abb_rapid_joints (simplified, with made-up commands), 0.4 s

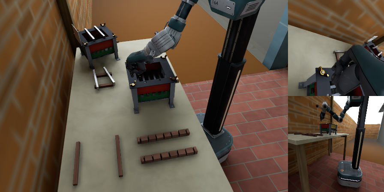R joints 27 4 -42 101 -27 -115 76, 526 -50 1023, 9 -10 -99, 62 -77 13, 0, tips 21 44 90, 17 55 126, 5 43 82, -10 40 66, -22 39 60. Torso joints 863. Base. Camera 851 637 1594, -35 -64 -68, -86 51 -4
MoveAbsJ [27.5,3.5,-41.7,100.8,-27.3,-115.5,76.0], v10, fine, tool0;
g_MoveTo 0.0;
Set_thumb [20.7,44.2,90.2];
Set_index [16.8,54.6,126.4];
Set_middle [5.3,43.4,81.9];
Set_ring [-10.2,40.5,66.0];
Set_little [-22.0,38.7,60.0];
Set_torso [863.2];
Set_base [0.0,0.0,0.0];

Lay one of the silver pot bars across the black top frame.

g_MoveTo 96.0;
Set_thumb [15.1,-10.8,123.0];
Set_index [23.1,106.0,123.9];
Set_middle [6.1,104.3,125.2];
Set_ring [-9.4,39.8,66.7];
Set_little [-21.0,38.7,60.0];
